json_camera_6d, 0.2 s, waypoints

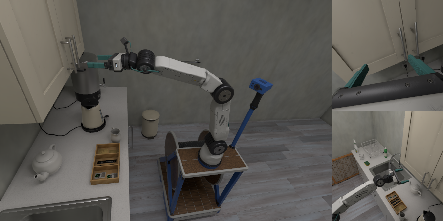R -313 -221 750, -100 -2 1, 2 -53 85, 110. Camera 1857, 12 -80 -59
{"arm": {"position": [-0.313, -0.221, 0.750], "rotation": [0.013, -0.850, -0.526, 0.017, -0.526, 0.851], "gripper": 0.110}}

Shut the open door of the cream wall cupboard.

{"done": true}
